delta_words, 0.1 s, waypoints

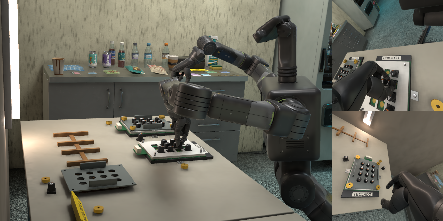R 84 381 1913, 0 100 0, -99 0 13, 18, tips 15 24 124, 16 70 125, 6 44 74, -10 40 66, -22 39 60. L 83 512 1528, -8 98 -17, -51 -19 -84, 7, tips 15 -31 124, 15 -62 125, 7 -45 62, -10 -43 56, -22 -41 51. Base. Camera 568, 2 25 97, 100 -6 0

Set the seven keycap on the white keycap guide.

R away 1 ccw 1 close 1t500500500i500500500m500500500r500501499l500500500 L down 7 near 1 tipaway 0 close 7t501488497i502513496m500500500r500500500l501501500 B500500500
